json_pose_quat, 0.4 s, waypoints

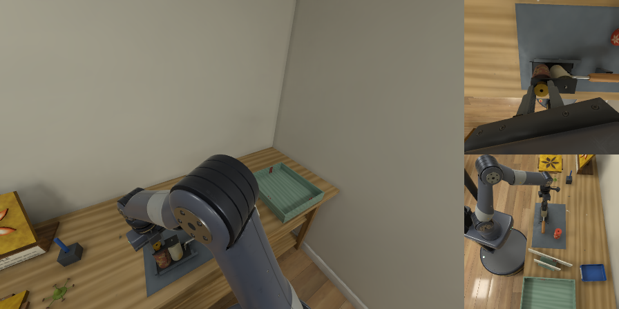R 367 327 957, 0 0 -100, 57 -82 0, 26. Base. Camera 27 134 1529, 81 -20 -55, -23 -97 0
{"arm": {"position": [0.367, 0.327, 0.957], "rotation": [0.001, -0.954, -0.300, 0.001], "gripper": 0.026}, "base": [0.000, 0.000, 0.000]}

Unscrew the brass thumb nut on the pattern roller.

{"arm": {"rotation": [0.001, -0.954, -0.300, 0.002], "gripper": 0.038}}
